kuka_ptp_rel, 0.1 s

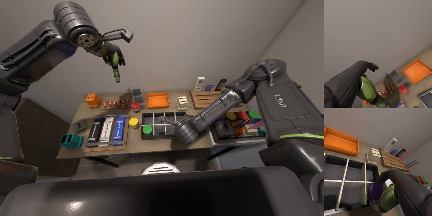R joints 88 24 -127 135 40 -99 153, 329 -133 76, 2 1 -100, 86 -52 1, 44, tips 15 16 124, 24 75 125, 6 75 125, -10 43 56, -22 42 51. L joints 86 42 -65 113 61 -97 63, 499 152 327, 0 0 -100, -100 0 0, 96, tips 15 11 123, 23 -103 125, 6 -105 125, -10 -40 67, -21 -39 59. Torso joints 464. Base. Head -3 56. Camera 95 -4 621, 56 -3 -83, -6 -100 0

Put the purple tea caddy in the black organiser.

R: PTP_REL {A1 0.11, A2 0.05, A3 0.11, A4 0.06, A5 0.13, A6 -0.02, A7 -0.08}
R: GRIP(42.1)
R: SET_thumb({thumb_x -0.1, thumb_y -5.3, thumb_z 0.1})
R: SET_index({index_x 0.0, index_y 2.9, index_z 0.0})
R: SET_middle({middle_x 0.0, middle_y 2.9, middle_z 0.0})
L: PTP_REL {A1 -1.56, A2 3.40, A3 0.49, A4 2.80, A5 0.03, A6 0.76, A7 0.09}
L: GRIP(75.7)
L: SET_thumb({thumb_x 0.0, thumb_y -2.3, thumb_z 0.4})
L: SET_index({index_x -0.8, index_y 1.5, index_z -0.4})
L: SET_middle({middle_x 0.0, middle_y 1.4, middle_z 0.0})
